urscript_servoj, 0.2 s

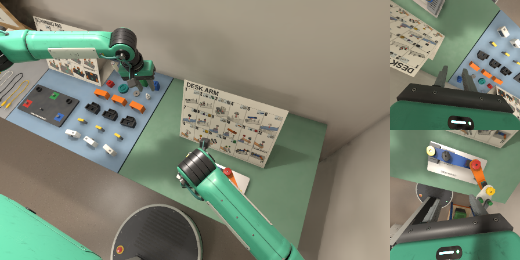R joints 36 53 -58 132 -122 99 42, 390 -224 264, 0 0 -100, 43 -90 0, 70. L joints 84 29 -96 90 -95 81 -96, 624 116 321, 0 0 -100, -39 92 0, 37. Torso joints 869. Base. Camera 291 -330 968, 34 27 -90, 43 -90 -11
servoj([0.6244, 0.9182, -1.0104, 2.2998, -2.1334, 1.7194, 0.7333]) # right
rq_move(92) # right
servoj([1.4679, 0.5089, -1.6753, 1.5689, -1.6620, 1.4131, -1.6725]) # left
rq_move(170) # left
set_torso([0.869])
set_base([0.000, 0.000, 0.0000])

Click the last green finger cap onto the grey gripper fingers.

servoj([0.6257, 0.9069, -1.0145, 2.3024, -2.1351, 1.7273, 0.7430]) # right
set_base([0.000, 0.000, 0.0001])
